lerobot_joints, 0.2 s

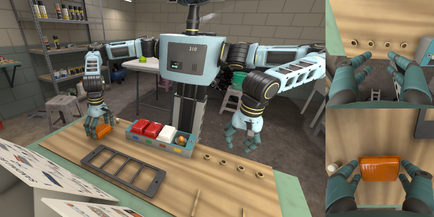R joints 79 58 -95 102 -99 77 -135, 465 -266 37, 0 -1 -100, 100 0 0, 93, tips 19 -55 131, 19 55 132, -19 54 131, -19 -55 132. L joints 117 73 -125 119 -83 84 -45, 382 307 119, -12 0 -99, 5 -100 0, 33, tips 19 25 131, 19 -25 131, -19 -25 131, -19 25 131. Torso joints 727. Base. Camera 878 236 464, -81 -37 -47, -43 90 4
{"right_j1.pos": 79.2, "right_j2.pos": 58.5, "right_j3.pos": -95.5, "right_j4.pos": 102.4, "right_j5.pos": -99.2, "right_j6.pos": 77.1, "right_j7.pos": -134.9, "right_grip.pos": 83, "right_thumb_x.pos": 18.8, "right_thumb_y.pos": -54.6, "right_thumb_z.pos": 131.2, "right_index_x.pos": 18.6, "right_index_y.pos": 54.7, "right_index_z.pos": 131.5, "right_middle_x.pos": -18.6, "right_middle_y.pos": 54.4, "right_middle_z.pos": 131.4, "right_ring_x.pos": -18.6, "right_ring_y.pos": -54.5, "right_ring_z.pos": 131.7, "left_j1.pos": 116.8, "left_j2.pos": 73.1, "left_j3.pos": -124.6, "left_j4.pos": 119.0, "left_j5.pos": -82.9, "left_j6.pos": 83.5, "left_j7.pos": -44.5, "left_grip.pos": 30, "left_thumb_x.pos": 19.0, "left_thumb_y.pos": 24.6, "left_thumb_z.pos": 131.4, "left_index_x.pos": 18.6, "left_index_y.pos": -25.1, "left_index_z.pos": 131.2, "left_middle_x.pos": -18.6, "left_middle_y.pos": -25.4, "left_middle_z.pos": 131.5, "left_ring_x.pos": -18.6, "left_ring_y.pos": 25.3, "left_ring_z.pos": 131.2, "t1.pos": 726.9, "forward.pos": 0.0, "left.pos": 0.0, "turn_left.pos": 0.0}

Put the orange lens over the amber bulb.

{"right_j1.pos": 79.2, "right_j2.pos": 58.5, "right_j3.pos": -95.5, "right_j4.pos": 102.5, "right_j5.pos": -99.3, "right_j6.pos": 77.0, "right_j7.pos": -134.9, "right_grip.pos": 76, "right_thumb_x.pos": 18.8, "right_thumb_y.pos": -49.6, "right_thumb_z.pos": 131.2, "right_index_x.pos": 18.6, "right_index_y.pos": 50.7, "right_index_z.pos": 131.5, "right_middle_x.pos": -18.6, "right_middle_y.pos": 50.4, "right_middle_z.pos": 131.4, "right_ring_x.pos": -18.6, "right_ring_y.pos": -48.5, "right_ring_z.pos": 131.7, "left_j1.pos": 116.9, "left_j2.pos": 73.1, "left_j3.pos": -124.6, "left_j4.pos": 119.0, "left_j5.pos": -82.9, "left_j6.pos": 83.5, "left_j7.pos": -44.5, "left_grip.pos": 30, "left_thumb_x.pos": 19.0, "left_thumb_y.pos": 24.6, "left_thumb_z.pos": 131.3, "left_index_x.pos": 18.6, "left_index_y.pos": -25.4, "left_index_z.pos": 131.0, "left_middle_x.pos": -18.6, "left_middle_y.pos": -25.4, "left_middle_z.pos": 131.4, "left_ring_x.pos": -18.6, "left_ring_y.pos": 25.3, "left_ring_z.pos": 131.2, "t1.pos": 726.9, "forward.pos": -0.1, "left.pos": 0.0, "turn_left.pos": 0.0}
